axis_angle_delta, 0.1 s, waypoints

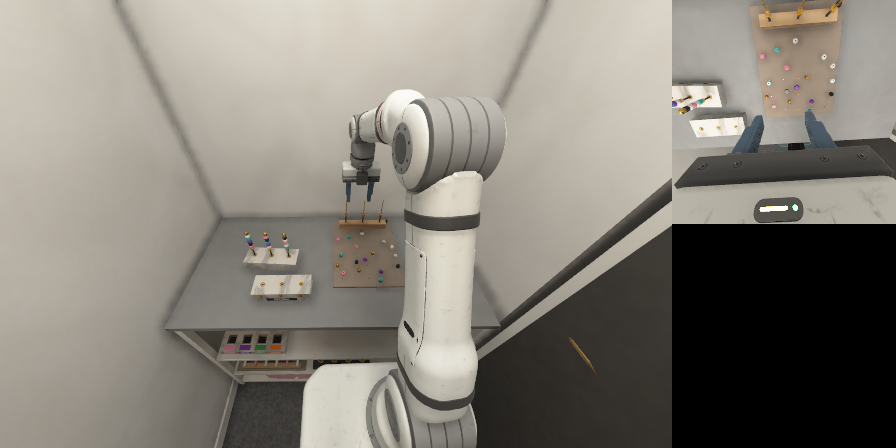R 604 56 1168, 0 0 -100, 0 -100 0, 56. Base. Camera 7 148 1617, 72 -2 -69, -3 -100 0

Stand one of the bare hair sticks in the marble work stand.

position: 12.3 2.3 -6.3; rotation: 0.71 -0.62 0.34 0.2; gripper: 2.0
base: 0.0 0.0 0.0
